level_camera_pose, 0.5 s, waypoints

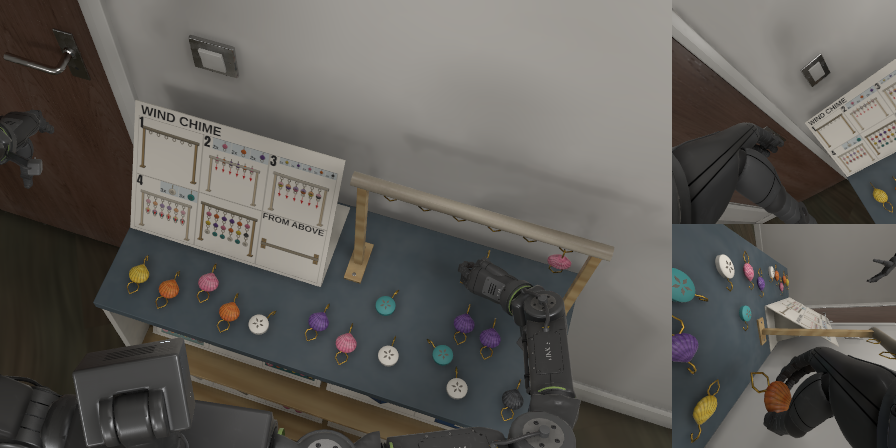R 276 1552 670, 11 71 70, -97 -8 23, 34, tips 12 15 104, 20 62 106, 5 62 106, -8 35 47, -18 35 43. L -466 1217 726, 0 100 0, -15 0 -99, 81, tips 13 10 103, 18 -89 104, 3 -90 105, -11 -90 102, -24 -88 86. Base. Camera 2455, 0 90 44, 100 0 0
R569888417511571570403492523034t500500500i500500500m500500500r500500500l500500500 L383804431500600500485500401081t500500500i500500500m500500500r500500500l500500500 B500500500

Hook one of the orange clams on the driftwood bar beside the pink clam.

R576870413520536591403495523019t500516497i499493499m500492498r499501500
